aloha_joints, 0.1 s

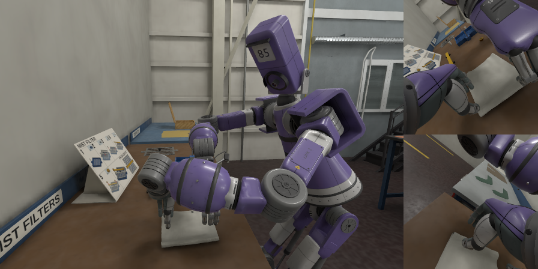R joints 105 3 -95 87 85 -47 -6, 403 208 87, -1 0 -100, 0 100 0, 38, tips 15 20 124, 21 73 125, 4 73 125, -13 74 121. L joints 79 40 -43 73 92 -89 -69, 540 210 88, -1 0 -100, 0 100 0, 38, tips 15 -20 124, 21 -73 125, 4 -73 125, -12 -74 122. Torso joints 445. Base. Camera 490 782 465, -9 -98 -19, -100 9 0
[1.374, 0.701, -0.744, 1.271, 1.613, -1.548, -1.196, 0.40, 0.015, -0.020, 0.124, 0.021, -0.073, 0.125, 0.004, -0.073, 0.125, -0.012, -0.074, 0.122, 1.833, 0.049, -1.661, 1.526, 1.487, -0.829, -0.111, 0.39, 0.015, 0.020, 0.124, 0.021, 0.073, 0.125, 0.004, 0.073, 0.125, -0.013, 0.074, 0.121, 0.445, 0.000, 0.000, 0.000]

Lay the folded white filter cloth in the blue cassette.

[1.361, 0.695, -0.746, 1.252, 1.607, -1.535, -1.219, 0.41, 0.015, -0.020, 0.124, 0.021, -0.074, 0.125, 0.004, -0.074, 0.125, -0.012, -0.075, 0.122, 1.814, 0.047, -1.669, 1.512, 1.478, -0.819, -0.124, 0.41, 0.015, 0.019, 0.124, 0.021, 0.074, 0.125, 0.004, 0.074, 0.125, -0.013, 0.075, 0.121, 0.445, 0.000, 0.000, 0.000]
